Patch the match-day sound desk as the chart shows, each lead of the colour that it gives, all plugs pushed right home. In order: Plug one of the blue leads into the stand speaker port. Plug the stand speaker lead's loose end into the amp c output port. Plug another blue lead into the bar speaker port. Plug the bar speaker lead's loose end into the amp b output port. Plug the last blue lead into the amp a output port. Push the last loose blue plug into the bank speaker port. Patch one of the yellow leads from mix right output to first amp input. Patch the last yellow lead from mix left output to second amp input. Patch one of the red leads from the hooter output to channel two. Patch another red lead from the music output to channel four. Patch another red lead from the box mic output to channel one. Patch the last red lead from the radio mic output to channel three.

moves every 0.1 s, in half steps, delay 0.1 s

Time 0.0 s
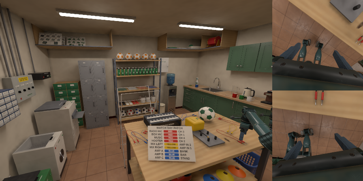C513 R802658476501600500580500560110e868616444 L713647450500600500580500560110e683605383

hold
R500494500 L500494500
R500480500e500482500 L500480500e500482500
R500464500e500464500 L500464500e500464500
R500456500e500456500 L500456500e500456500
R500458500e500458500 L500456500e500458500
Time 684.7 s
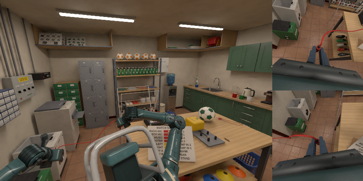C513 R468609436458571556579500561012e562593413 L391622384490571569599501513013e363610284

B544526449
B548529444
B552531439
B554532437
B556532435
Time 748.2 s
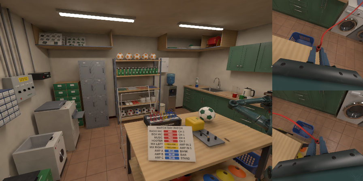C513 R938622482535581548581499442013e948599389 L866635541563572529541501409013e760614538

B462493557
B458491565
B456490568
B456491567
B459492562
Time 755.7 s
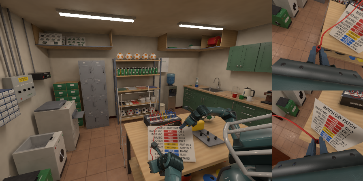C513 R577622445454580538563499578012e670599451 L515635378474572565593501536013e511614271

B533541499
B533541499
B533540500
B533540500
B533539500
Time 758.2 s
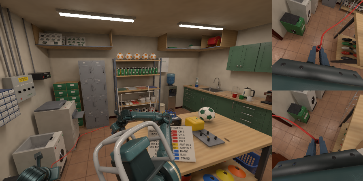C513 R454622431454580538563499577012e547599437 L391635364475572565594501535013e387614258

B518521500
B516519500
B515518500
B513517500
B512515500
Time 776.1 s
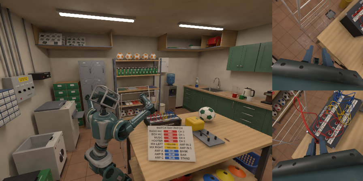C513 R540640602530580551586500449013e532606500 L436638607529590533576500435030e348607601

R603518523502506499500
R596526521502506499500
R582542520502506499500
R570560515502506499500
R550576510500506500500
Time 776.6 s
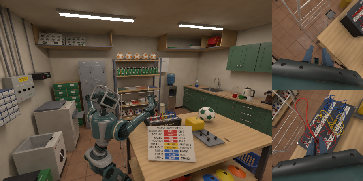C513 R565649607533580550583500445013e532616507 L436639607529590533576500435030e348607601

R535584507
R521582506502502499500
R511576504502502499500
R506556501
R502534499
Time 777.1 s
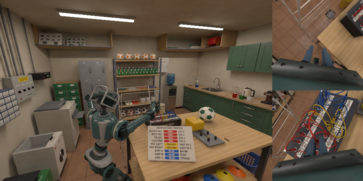C513 R572670609535580549582499442013e533626509 L436639607529590533576500435030e348607601

R499516498
hold
hold
Re498492504
Re494480502
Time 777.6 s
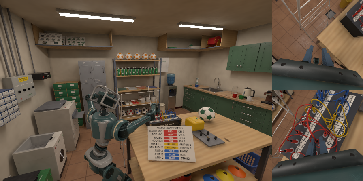C513 R572673609535580549582500442013e534627509 L436639607529590533576500435030e348607601

Re491472505
Re491474508
Re489474509
Re488474507
R500500500e486476509
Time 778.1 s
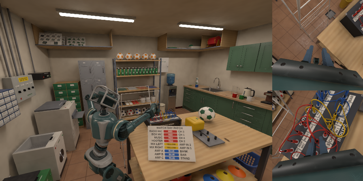C513 R572673609535580549582499442013e531619510 L436638607529590533576500435030e348607601

Re486480509
hold
hold
hold
R502512496
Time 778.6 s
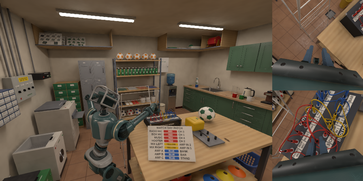C513 R572673609535580549582499443013e529617511 L436639607529590533576500435030e348607601

R501524492499502498500e512514493
R501528492e514518491
R502524496e510518494
R499518498
R496510498
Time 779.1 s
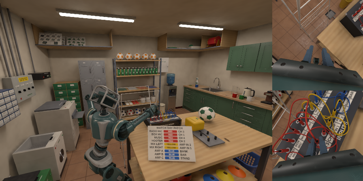C513 R572679607536580548581499442013e532620510 L436638607529590533576500435030e348607601

R489504496e505500493
R483500496e507498489
R485498497e506500492
R489498499e505502493
R500498500
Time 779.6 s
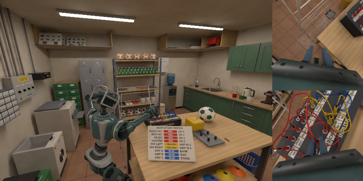C513 R569680607536580548581499442013e533620508 L436638607529590533576500435030e348607601

R511494501
R515488506
R512486505
R507490502
hold
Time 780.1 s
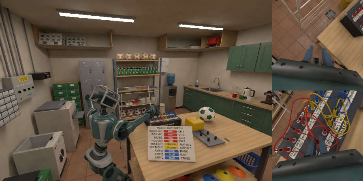C513 R572677607536580548581499442013e533621509 L436639607529590533576500435030e348607601

R501498502
hold
hold
R500504500
R500508500502500499500
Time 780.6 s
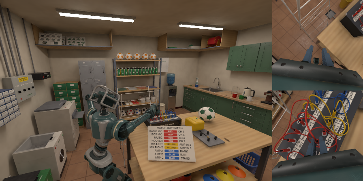C513 R572677607536580548581499442013e532622509 L436639607529590533576500435030e348607601

R500510500
R500510500503500500500
R500512500
R502514499
R502514499
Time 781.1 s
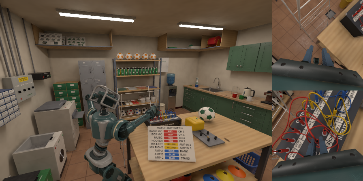C513 R572680608536579550581500442013e533623508 L436639607529590533576500435030e348607601

R500514500
hold
hold
hold
R500506500
R500516500
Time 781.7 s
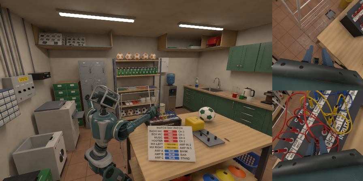C513 R572682607536579550581499442013e533624509 L436639607529590533576500435030e348607601

R503522500
R504528502
R505534503
R505534503
R505540503
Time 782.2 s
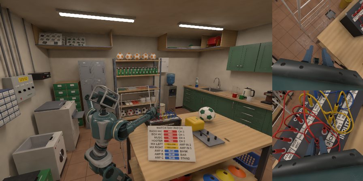C513 R572685607536578550581500442013e533625509 L435638607529590533576500435030e348606601

R507546505
R507552505
R507554505
R505554503
hold
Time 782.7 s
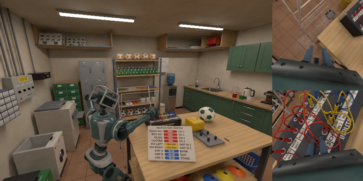C513 R572685608537577552581500442013e533626509 L435638606529590533576500435030e348607601

hold
hold
hold
hold
hold
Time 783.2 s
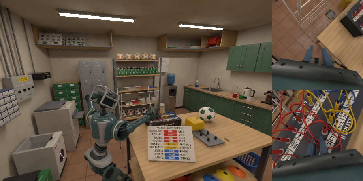C513 R572688608537578551582499442013e533627510 L435638607529590533576500435030e348607601

R501514502
R500500500497500503510
R500498500497500503508
R500496500
R497498500
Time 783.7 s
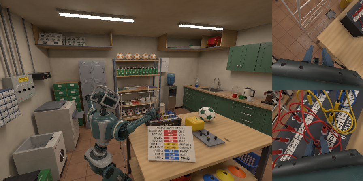C513 R572688608536579550581499442021e533627510 L436639607529590533576500435030e348607601

R497498500
R497494497
R495488494
R498490494
hold
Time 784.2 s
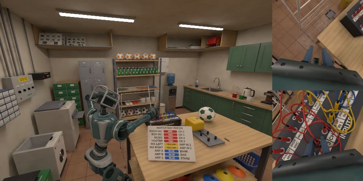C513 R571686607536579550581499442021e534625508 L436638607529590533576500435030e348607601

hold
R500500500500500500479
hold
hold
hold
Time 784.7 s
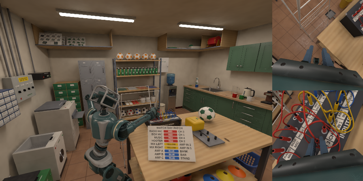C513 R571686607536579550581499442013e534625508 L436638607529590533576500435030e348607601

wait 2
R501504502
R501508502
R503514503
R504522505
R504528505
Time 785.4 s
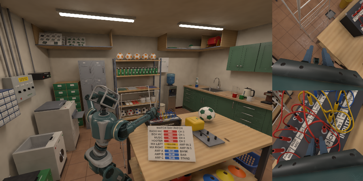C513 R571686607536579550581499442013e534626509 L436638607529590533576500435030e348606601

R504532505
R504532505
R504532505
hold
hold
hold
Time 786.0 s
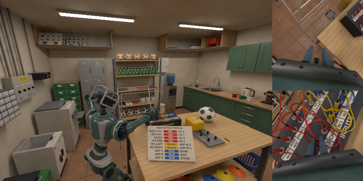C513 R571687607537578550581499442013e534626509 L435638607529590533576500435030e348607601

R501518502
R500506500498500501514
R499504498
R499502498
hold
hold
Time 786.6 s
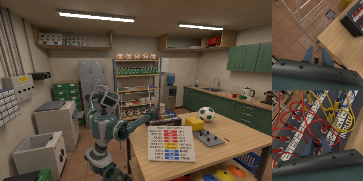C513 R571687607536579550581499442027e534626508 L436638607529590533576500435030e348607601

R495490494
R488476486
R481460477e505458472
R476450468e506448464
R471442462498498501500
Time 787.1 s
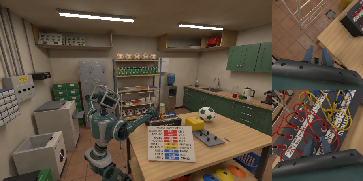C513 R568681603536579550581499442027e535617502 L436639607529590533576500435030e348607601

R467438454497498503503
R461430447495500504500
R454426439494500505500
R449424433494498505500
R447426427491498505500
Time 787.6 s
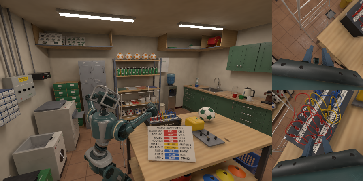C513 R558662589534581548582500442030e536604485 L436639607529590533576500435030e348607601

R446438426491500505500e490458435
R443454425492500506500e490466435
R440464419492498506500e493476433
R437470415492498506500e495484431
R433472410491498508500e492488431
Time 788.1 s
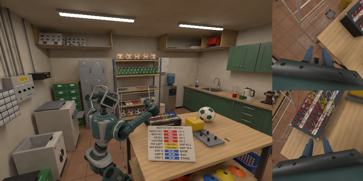C513 R542647567530585543582500443030e535595467 L436638607529590533576500435030e348607601

R433472407490500506500
R434472409491500505500
R439474418492498506500
R456482441494498505500e503514463
R472488463495500504500e505512481
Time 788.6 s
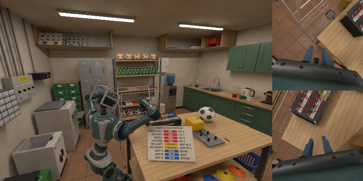C513 R525639544525589538583500444030e533596450 L436638607529590533576500435030e348607601

R489496483
hold
R499500498
hold
R500500500
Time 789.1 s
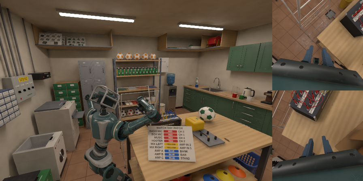C513 R523638540524590536583500444030e533597449 L436639607529590533576500435030e348607601

hold
hold
hold
hold
hold
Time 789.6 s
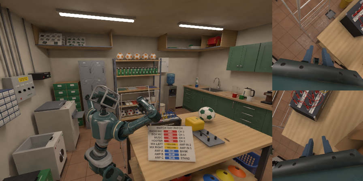C513 R523638540524590536583500444030e533597449 L436639607529590533576500435030e348607601

done
